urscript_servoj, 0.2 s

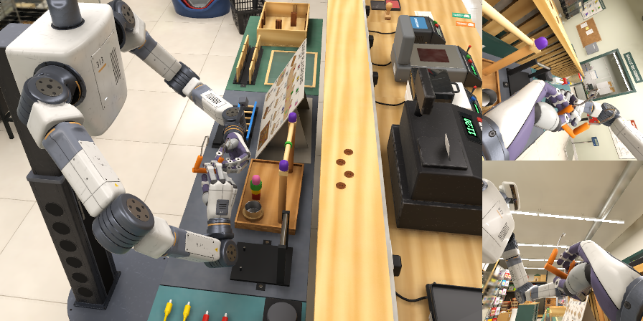R joints 61 40 -115 74 33 97 60, 401 -110 1028, -44 89 5, 33 12 94, 25, tips 15 27 124, 24 66 125, 6 68 125, -10 40 63, -22 40 55. L joints 25 28 -51 98 120 -35 26, 436 -81 1042, -46 -87 17, -83 49 27, 9, tips 15 -35 124, 23 -58 125, 6 -58 125, -10 -42 56, -22 -42 51. Torso joints 795. Camera 659 -1074 1887, -13 76 -64, 99 15 -2
servoj([1.0560, 0.7019, -2.0017, 1.2935, 0.5754, 1.6969, 1.0542]) # right
rq_move(188) # right
set_thumb([0.015, 0.027, 0.124]) # right
set_index([0.024, 0.066, 0.125]) # right
set_middle([0.006, 0.068, 0.125]) # right
set_ring([-0.010, 0.040, 0.063]) # right
set_little([-0.022, 0.040, 0.055]) # right
servoj([0.4407, 0.4862, -0.8885, 1.7107, 2.0931, -0.6052, 0.4479]) # left
rq_move(232) # left
set_thumb([0.015, -0.035, 0.124]) # left
set_index([0.023, -0.058, 0.125]) # left
set_middle([0.006, -0.058, 0.125]) # left
set_ring([-0.010, -0.042, 0.056]) # left
set_little([-0.022, -0.042, 0.051]) # left
set_torso([0.795])

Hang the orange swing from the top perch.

servoj([1.0740, 0.7364, -1.9952, 1.2816, 0.5731, 1.7205, 1.0861]) # right
rq_move(186) # right
set_thumb([0.015, 0.026, 0.125]) # right
set_index([0.024, 0.067, 0.126]) # right
set_middle([0.007, 0.068, 0.125]) # right
set_ring([-0.010, 0.040, 0.065]) # right
set_little([-0.021, 0.039, 0.059]) # right
servoj([0.4324, 0.4942, -0.8879, 1.7213, 2.0791, -0.5772, 0.4512]) # left
rq_move(255) # left
set_thumb([0.016, -0.052, 0.118]) # left
set_index([0.022, -0.050, 0.122]) # left
set_middle([0.006, -0.051, 0.121]) # left
set_ring([-0.011, -0.042, 0.057]) # left
